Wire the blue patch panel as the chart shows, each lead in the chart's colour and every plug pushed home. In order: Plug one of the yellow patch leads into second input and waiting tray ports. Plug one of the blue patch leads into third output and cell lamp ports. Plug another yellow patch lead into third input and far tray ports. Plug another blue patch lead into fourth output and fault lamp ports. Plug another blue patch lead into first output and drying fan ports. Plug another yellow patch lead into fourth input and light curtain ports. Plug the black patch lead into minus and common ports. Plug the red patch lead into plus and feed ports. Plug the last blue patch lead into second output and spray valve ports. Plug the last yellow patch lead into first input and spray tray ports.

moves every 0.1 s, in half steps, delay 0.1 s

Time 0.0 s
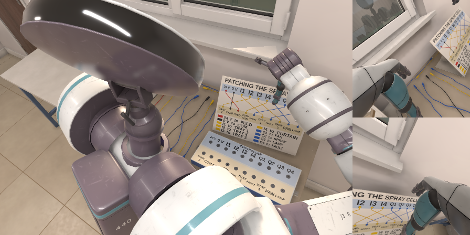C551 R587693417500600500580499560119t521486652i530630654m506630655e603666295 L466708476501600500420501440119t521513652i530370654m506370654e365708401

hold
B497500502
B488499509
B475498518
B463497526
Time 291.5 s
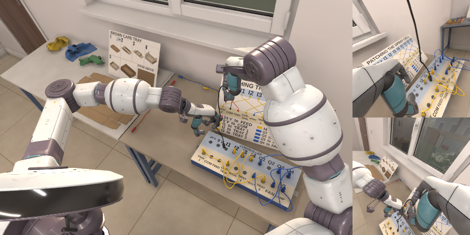C551 R520646380475597501505500600000t524545634i528566636m509555579e577675287 L505724396511597478411500455019t524469633i525414635m509446593e361668415

L502512497
hold
hold
hold
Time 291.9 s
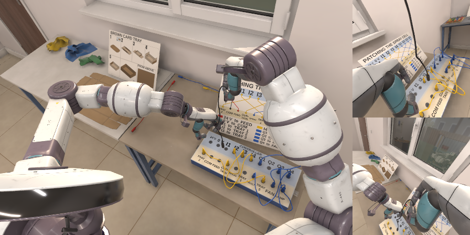C551 R520646380475597501505500600000t524545634i528566636m509555579e577675287 L506728395511597478411500455019t524469633i525414635m509446593e362669415

hold
hold
hold
hold
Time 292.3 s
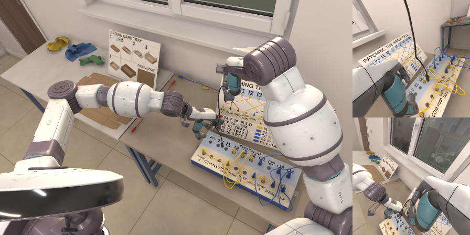C551 R520646380475597501505500600000t524545634i528566636m509555579e577675287 L506728395511597478411500455019t524469633i525414635m509446593e362669415

hold
hold
hold
hold
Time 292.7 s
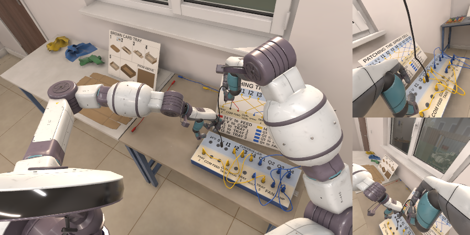C551 R520646380475597501505500600000t524545634i528566636m509555579e577675287 L506728395511597478411500455019t524469633i525414635m509446593e362669415

hold
hold
hold
hold
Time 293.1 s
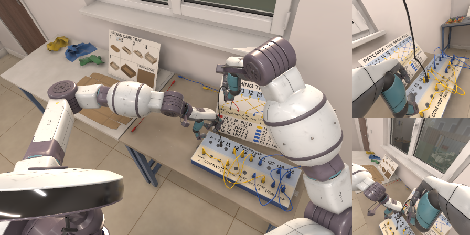C551 R520646380475597501505500600000t524545634i528566636m509555579e577675287 L506728395511597478411500455019t524469633i525414635m509446593e362669415

hold
hold
hold
hold
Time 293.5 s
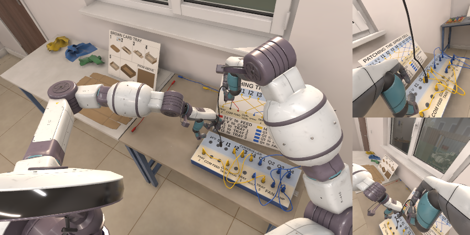C551 R520646380475597501505500600000t524545634i528566636m509555579e577675287 L506728395511597478411500455019t524469633i525414635m509446593e362669415

L507498498
L515496496
L523492489
L529492481
L529494477
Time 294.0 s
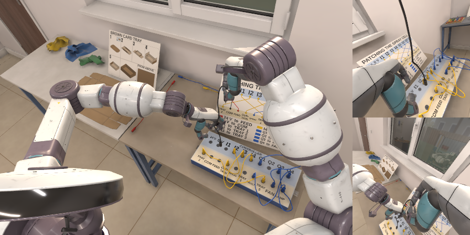C551 R520646380475597501505500600000t524545634i528566636m509555579e577675287 L508727394511597478411500455019t524469633i525414635m509446593e365669415

L525496476
L515496479
L509498484
hold
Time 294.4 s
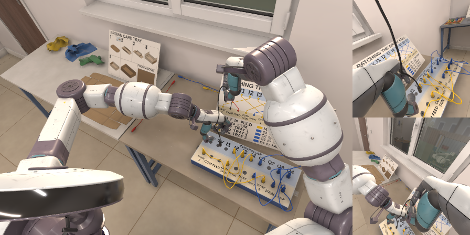C551 R520646380475597501505500600000t524545634i528566636m509555579e577675287 L514726389511597478411500455019t524469633i525414635m509446593e371670416

hold
hold
L501502496t500497500i500503501
L503502490t500495500i500504501
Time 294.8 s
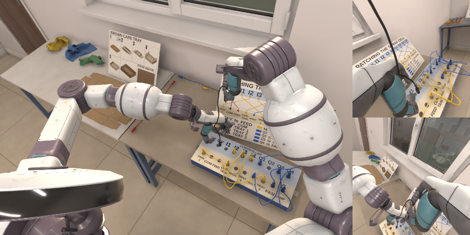C551 R520646380475597501505500600000t524545634i528566636m509555579e577675287 L514726388511597478411500455019t524469633i525414635m509446593e371670416

L506502485i500505500e509496501
L507500483i501505500
L506500485i501505500
L505498489t500498500i501505500
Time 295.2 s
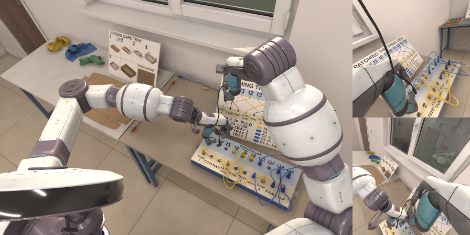C551 R520646380475597501505500600000t524545634i528566636m509555579e577675287 L515726386511597478411500455011t524465633i526420635m509446593e373670416

Lt500498500i500505500
Lt500497500i500505500
Lt500497500i500505500
Lt500496500i501505500
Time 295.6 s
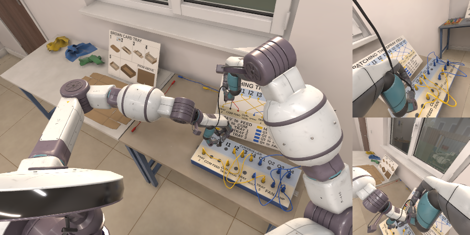C551 R520646380475597501505500600000t524545634i528566636m509555579e577675287 L516726384511597478411500455006t524462633i527426636m509446593e374670416

Lt500496500i501505500
Lt500496500i501505500
Lt500496500i500505500
Lt500495500i500505499
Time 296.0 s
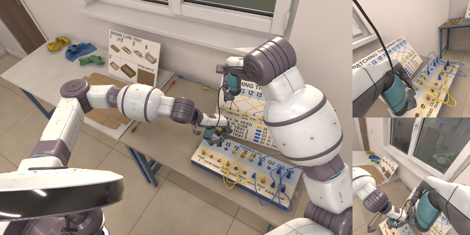C551 R520646380475597501505500600000t524545634i528566636m509555579e577675287 L516726384511597478411500455000t524458634i528432636m509446593e374670416

Lt500495500i501505499
Lt500495500
Lt500499499i500502499
Lt501496498i501505497m500500498
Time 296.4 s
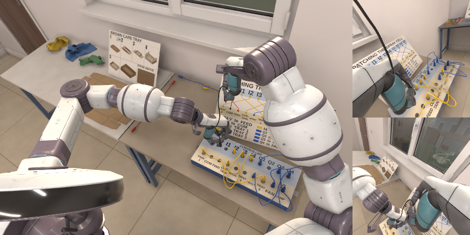C551 R520646380475597501505500600000t524545634i528566636m509555579e577675287 L516726384511597478411500455000t524454634i528435636m509446593e374670416

R501500498 Lt501495497i501506496m500501496
R508506496
R520514493 Lm500500496
R538526485 Lm500500496
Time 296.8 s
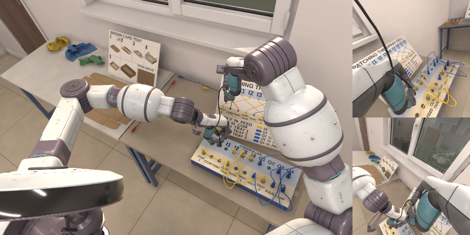C551 R521646380475597501505500600000t524545634i528566636m509555579e577675286 L516726384511597478411500455000t524454634i528436636m509447590e374670416

R553536479 Lm500500496
R566548474 L500502500m500500496
R571554470 L500502503
R564562473500498500500 L501506516500506500500m500500496
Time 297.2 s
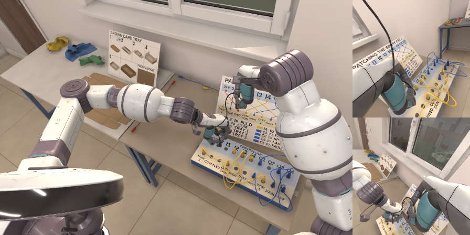C551 R531654376475597501505500600000t524545634i528566636m509555579e580681275 L516726384511597478411500455000t524454634i528436636m509446585e374670416

R551568481500496500500 L500510530502512501500
R531578491498494499500 L500518547500520503500m500499497
R513586499498492499500 L501524560500524503500
R496594505498490499500 L502532561499524502500
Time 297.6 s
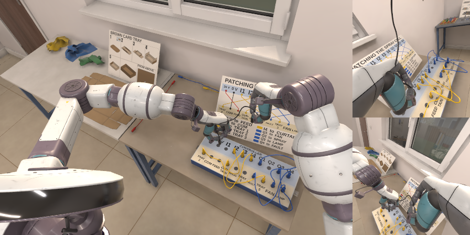C551 R542670371476597500502500600000t524545634i528566636m509555579e581692260 L516729392507597478406499465000t524454634i528436636m509446580e373670416

R489598509498488499500 L501538553499520502500m500499498e506506499
R486598509500488500500 L500544537500514500500e508510499
R483598510500488500500 L501548523500510500500
R483600510500486500500 L500550510
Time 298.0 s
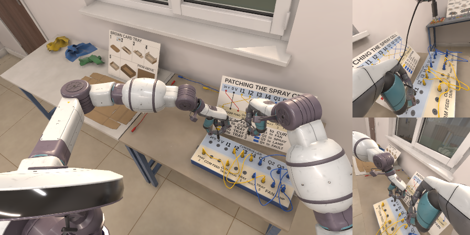C551 R540692373476597497493501600000t524545634i528566636m509555579e577702255 L516737402503597477402498478000t524454634i528436636m509444578e375673416

R485598511500486500500 L500544503
R486598509499488502500e485536484 L499536502
R487596508500490500500 L498526499
R488594506500492500500 L500516500
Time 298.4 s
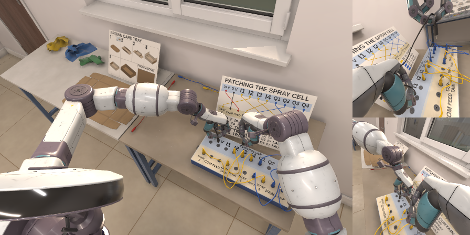C551 R537710375476597494484502599000t524545634i528566636m509555579e575709253 L516746402503597477402498479000t524454634i528436636m509444578e375676415

R490590503500494500500 L500510500
R496578502 L500506500
R499564502
R499546502
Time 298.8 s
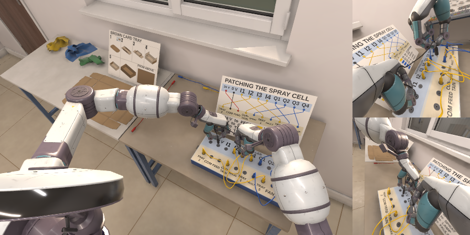C551 R535731376476597493480502598000t524545634i528566636m509555579e570717249 L516748403503597477402498479000t524454634i528436636m509444578e375678415

R498528499
R498514499
R500504500
hold
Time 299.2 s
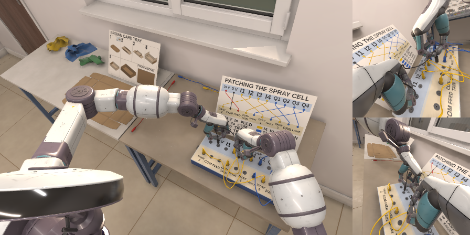C551 R535736376476597493480502598000t524545634i528566636m509555579e569719248 L516748402503597477402498479000t524454634i528436636m509444578e375678415

hold
hold
L498504499
L498508499
L500510500
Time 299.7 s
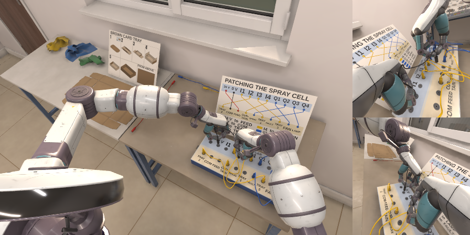C551 R535736376477597493480502598000t524545634i528566636m509555579e569719248 L516749402503597477402498479000t524454634i528436636m509444578e375678415

L501508498
L501510498
L502514501499500502500
L502516504496500505500
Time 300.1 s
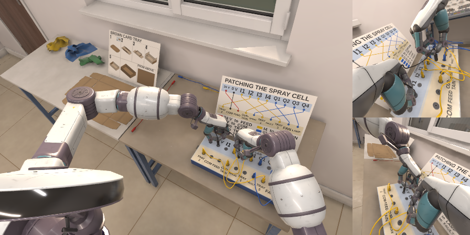C551 R535736376477597493480502598000t524545634i528566636m509555579e569719248 L516751402503597477402498479000t524454634i528436636m509444578e375679414

L503514502495500506500
L503512502498500506500e516494502
L502510501499500504500
hold
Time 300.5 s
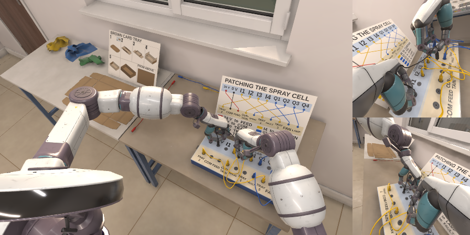C551 R535736376477597493480502598000t524545634i528566636m509555579e569719248 L517753403499597475402494479000t524455634i528436635m509444578e378679415

hold
hold
L500508497510502503500
L501512496524502505500
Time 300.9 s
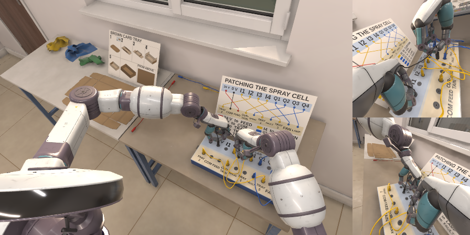C551 R535736376477597493480502598000t524545634i528566636m509555579e569719248 L516753403499597475402493479000t524455634i528436635m509444578e379679415

L502518494528502506500
L501524496524502505500
L500530497515500503500
L498534499
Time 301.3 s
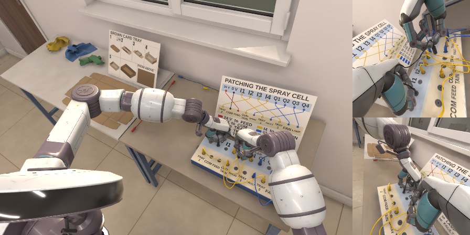C551 R535736375477597493480502598000t524545634i528566636m509555579e569719248 L517755403496600492402494479000t524456634i528436635m509444578e381677415

L497534500
L496532502
L497524500
L496516499500500503500
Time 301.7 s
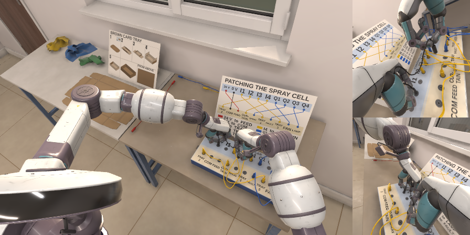C551 R535736375477597493480502598000t524545634i528566636m509555579e569719248 L517755403496600493402495479000t524456633i528436634m509444578e382677415

L497514498
hold
hold
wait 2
L501526498e506504499
